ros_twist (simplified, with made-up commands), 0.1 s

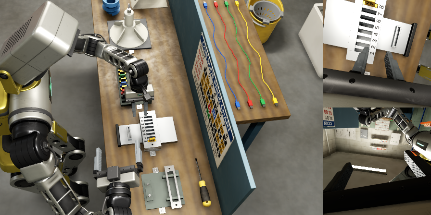R 300 -255 1195, 11 99 -7, -94 8 -33, 110. L 416 28 907, -1 -36 -93, -100 2 0, 34. Base. Camera 269 -711 2166, 16 51 -85, 98 -18 8

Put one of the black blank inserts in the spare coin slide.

right_twist: {linear: {x: 0.000, y: 0.000, z: 0.000}, angular: {x: 0.00, y: 0.00, z: 0.00}}
right_gripper: {position: 0.110}
left_twist: {linear: {x: -0.066, y: 0.206, z: -0.002}, angular: {x: 0.00, y: 0.00, z: 0.00}}
left_gripper: {position: 0.034}
cmd_vel: {linear: {x: 0.000, y: 0.000}, angular: {z: 0.00}}
